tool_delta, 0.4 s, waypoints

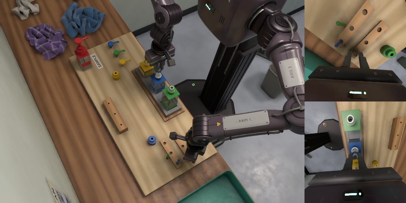R 58 951 675, 0 100 0, -86 0 -50, 16. L 193 1106 352, 0 100 0, 37 0 93, 23. Base. Camera 1168, 3 88 48, 100 -3 0

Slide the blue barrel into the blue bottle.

R500500535500500500494 L499501500500500500500 B500500500
